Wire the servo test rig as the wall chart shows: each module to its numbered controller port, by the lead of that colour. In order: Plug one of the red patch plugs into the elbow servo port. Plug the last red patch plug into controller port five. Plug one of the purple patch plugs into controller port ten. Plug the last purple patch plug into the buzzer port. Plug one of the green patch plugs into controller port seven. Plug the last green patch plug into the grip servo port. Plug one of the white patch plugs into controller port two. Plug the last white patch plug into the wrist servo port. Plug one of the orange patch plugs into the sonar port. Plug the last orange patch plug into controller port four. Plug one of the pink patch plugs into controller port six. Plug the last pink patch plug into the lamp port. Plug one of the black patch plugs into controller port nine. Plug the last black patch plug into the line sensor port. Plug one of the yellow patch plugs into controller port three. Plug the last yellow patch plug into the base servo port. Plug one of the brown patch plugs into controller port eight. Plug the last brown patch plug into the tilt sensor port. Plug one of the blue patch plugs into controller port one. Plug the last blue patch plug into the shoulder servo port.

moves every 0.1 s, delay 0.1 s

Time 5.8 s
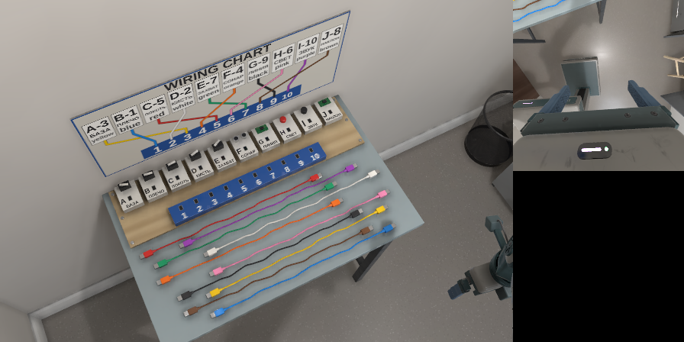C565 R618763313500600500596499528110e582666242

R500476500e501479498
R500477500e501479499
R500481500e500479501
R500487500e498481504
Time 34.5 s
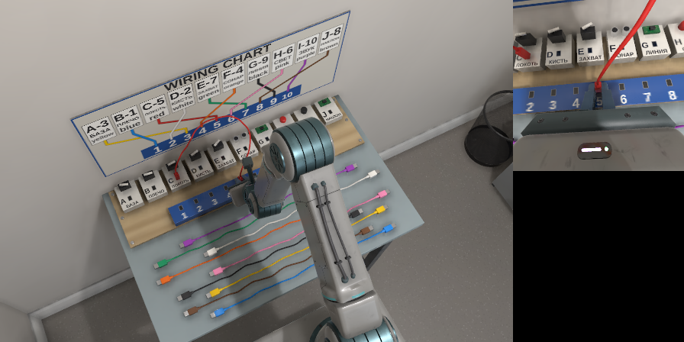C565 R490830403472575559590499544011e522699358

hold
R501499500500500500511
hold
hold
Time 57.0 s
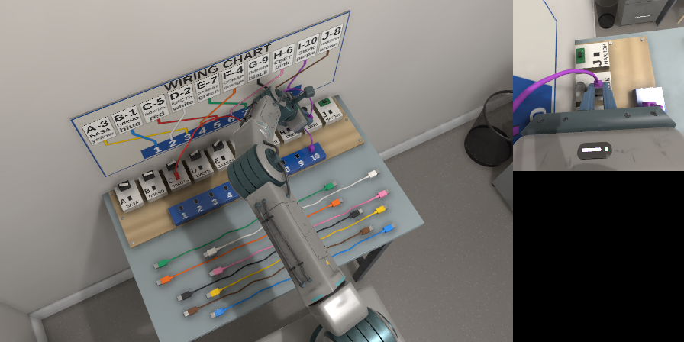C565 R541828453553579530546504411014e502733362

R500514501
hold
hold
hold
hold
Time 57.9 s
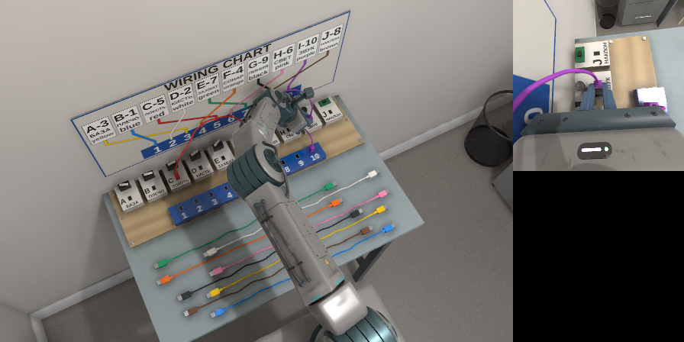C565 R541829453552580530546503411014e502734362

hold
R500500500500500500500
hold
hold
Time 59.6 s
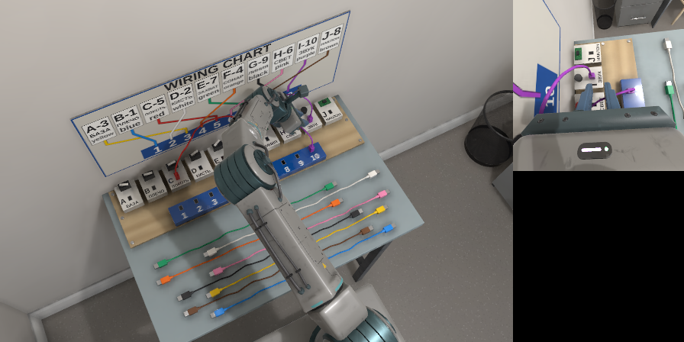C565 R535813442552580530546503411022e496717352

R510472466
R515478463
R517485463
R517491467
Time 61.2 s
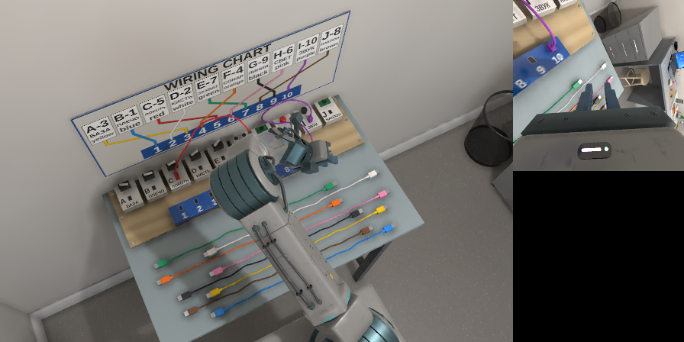C565 R553806405567571520572431506022e497697340

R505513493477475488500
R504513494477475488500
R503514496477475487500
R502515497477475487500
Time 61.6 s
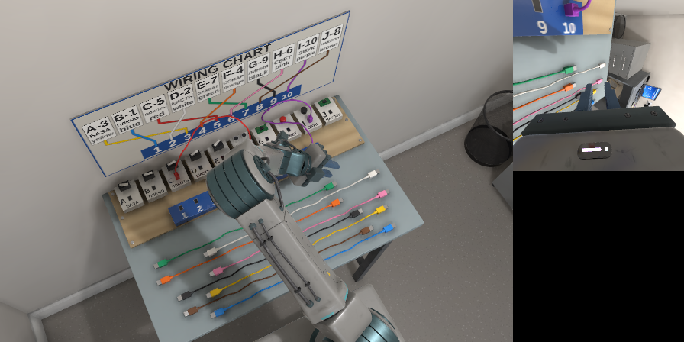C565 R554812402572566522547430554022e494702342

R502515498477475487500
R502515499477475488500
R501516500477475488500
R500516501477475488500e497514506
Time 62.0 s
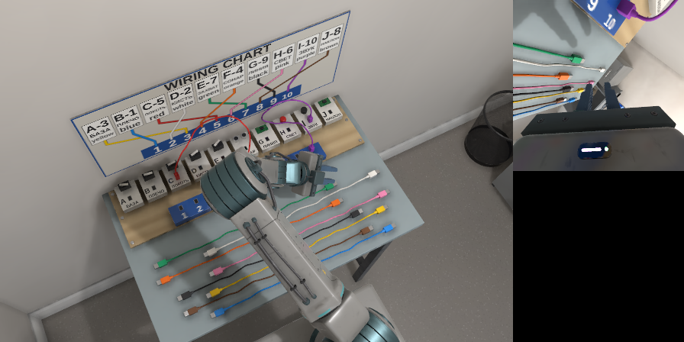C565 R555819402575560528508450586022e491709344

R500516501477474487500
R501515501477474487500
R499515502478476488500
R499513502480479490500
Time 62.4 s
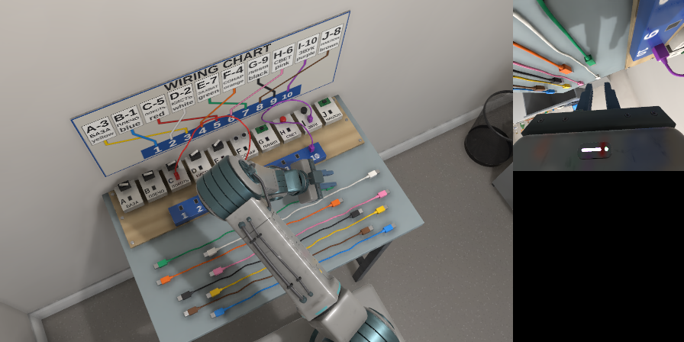C565 R555826402574557536467484593022e489715346

R500510501485484493500
R500507500493492496500
R499505500
R500503500500500500500
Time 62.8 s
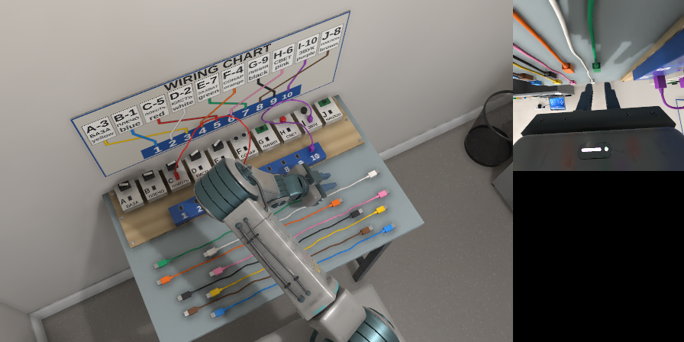C565 R555829403572557539453499588022e488718346

hold
hold
hold
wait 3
R499509500
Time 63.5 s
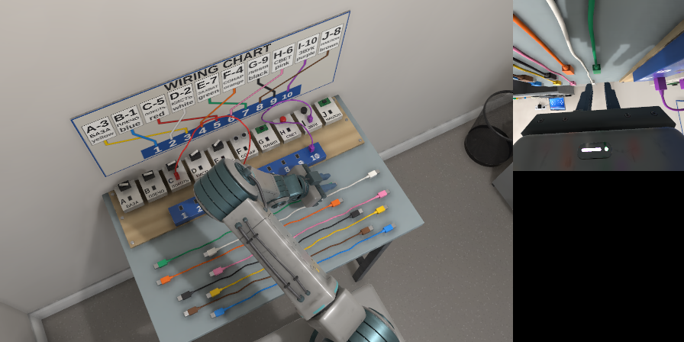C565 R555830403572557539453499588022e488718346

R499518500500501500500
R500519500499502500500
R501514499
R500508500
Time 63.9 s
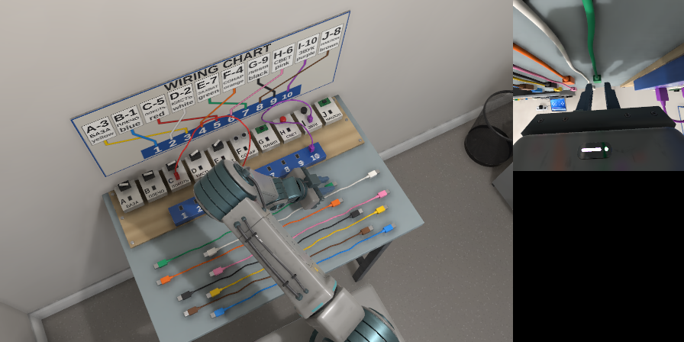C565 R555836403573557537455500589022e488724349

hold
hold
hold
R500500500500500500478
hold
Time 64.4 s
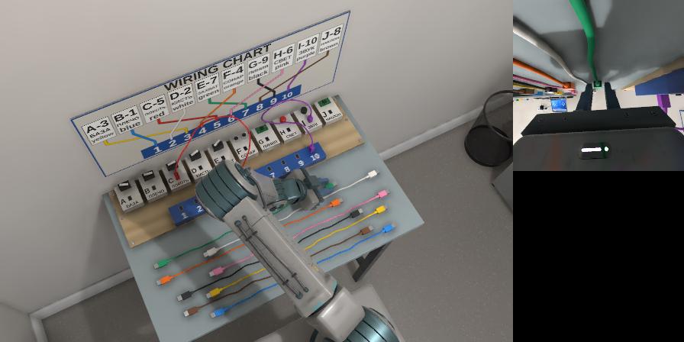C565 R555837403573557537455500589022e488725349

hold
hold
hold
hold
R500490500
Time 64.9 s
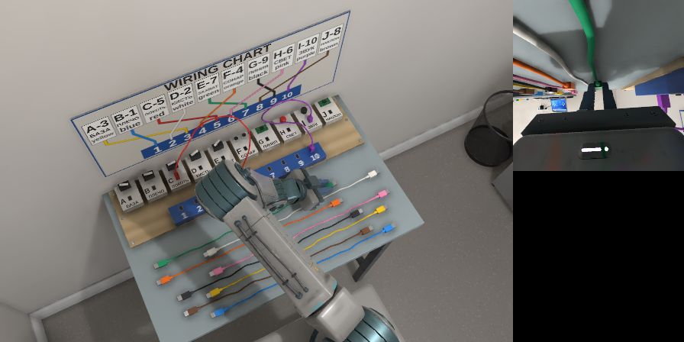C565 R555837403573557537455500589014e488725349

R500478500499500501500
R499468499494501506500
R497462498488501512500
R495456498484501516500
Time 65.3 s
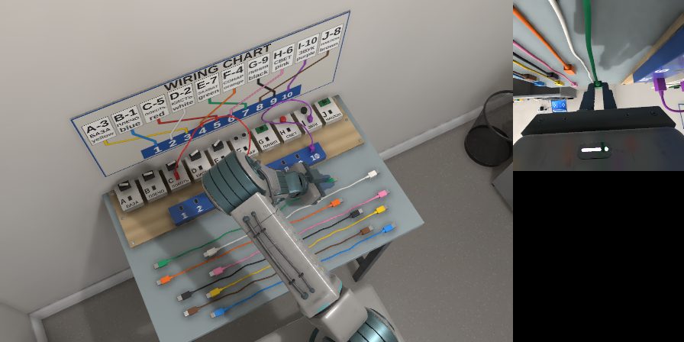C565 R554825402568566531455504589014e498707349

R493451498482502518500
R491447499482503520500
R489446500483503520500
R483448503484504521500
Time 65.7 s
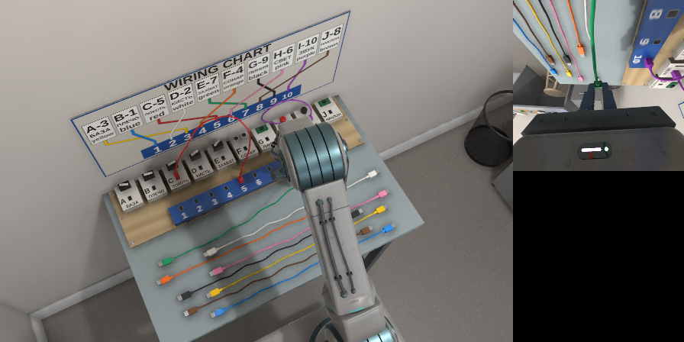C565 R550803402547587510456514589014e532680345

R475452506485504522500
R463462513488503523500
R453474518491503525500
R446491521493503526500
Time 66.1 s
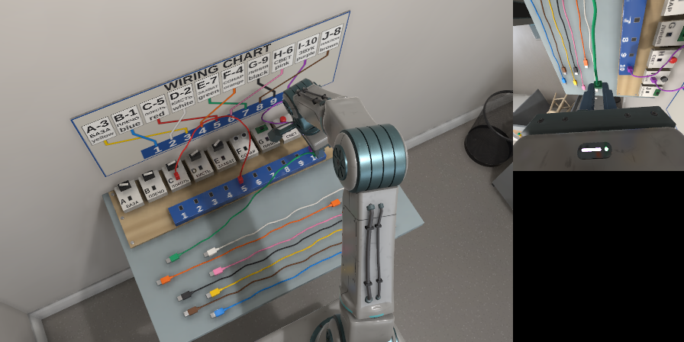C565 R536786406516598493455514588014e547676343

R446507523495503527500
R454526519495503527500
R465540512494502526500
R478549505492501525500
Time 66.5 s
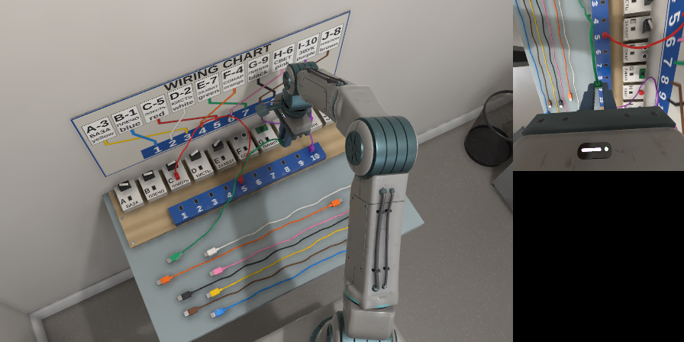C565 R517795414479597484455505589014e556689355

R488552501491501524500
R494549499492501522500
R496543498493501518500
R497533498496501511500
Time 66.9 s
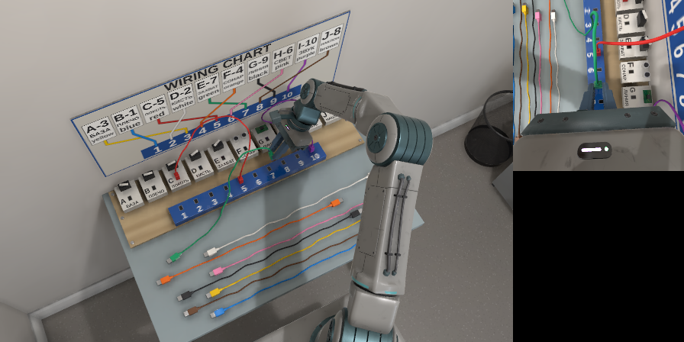C565 R513815414451583474454501589014e570710367

R498523499
R500512500
hold
hold
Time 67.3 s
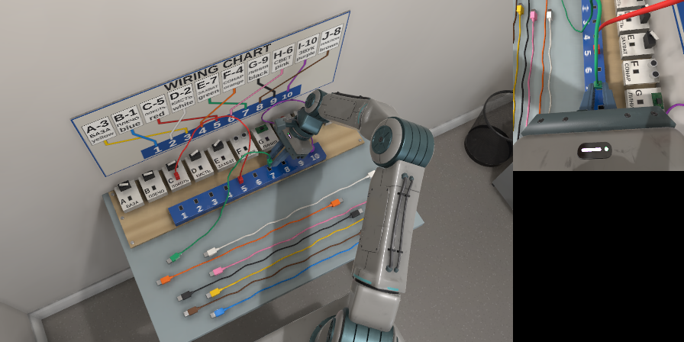C565 R513822414448581473455500589014e572716369

hold
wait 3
R500503500500501501500
R499506500
R499507500
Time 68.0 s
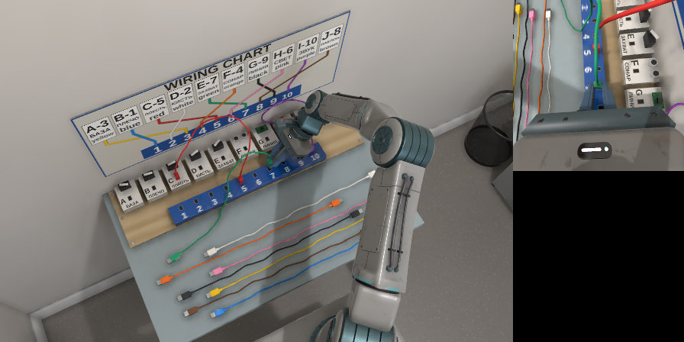C565 R513823414447581474456500590014e572717369

R500506500
R500505499
R500505500
R500506500
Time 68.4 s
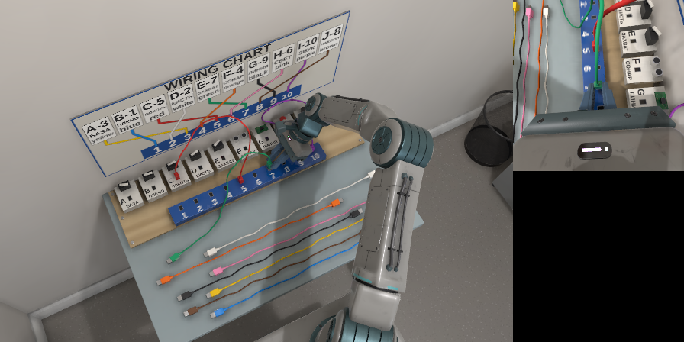C565 R513825414447581474456500590014e572719370

R500507500
R500508500
R500511500
R500512500500500500500
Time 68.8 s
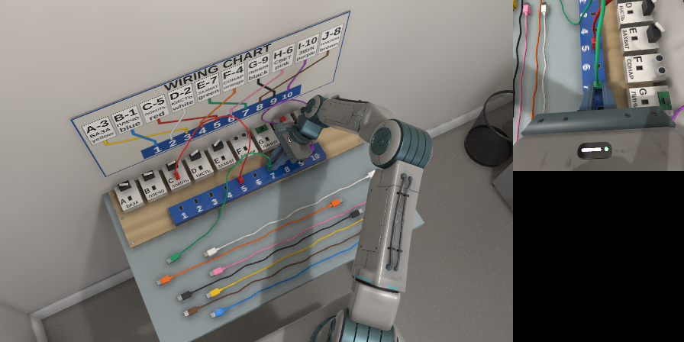C565 R513828414446580474456500590014e572721371

R500513500
R500510500
hold
hold
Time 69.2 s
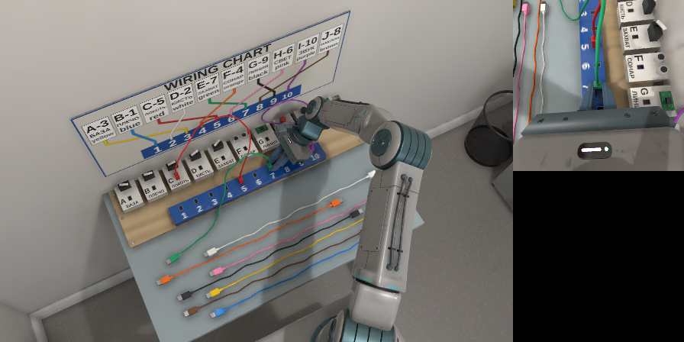C565 R513829414445579473456500590014e573723371

hold
hold
R500504499
R500500499
R500499499
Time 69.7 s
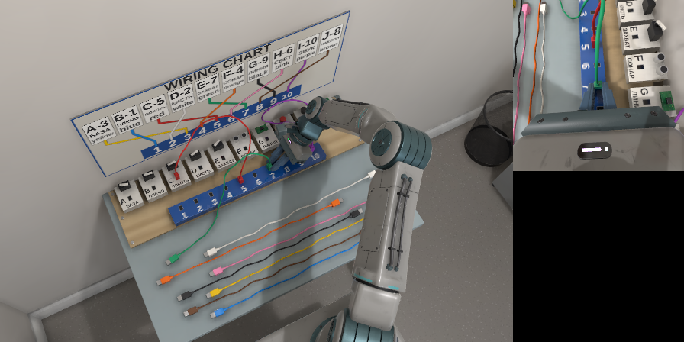C565 R513829414446580474456500590014e573722371

hold
hold
hold
R500499500499500500510
R500499500499500500508
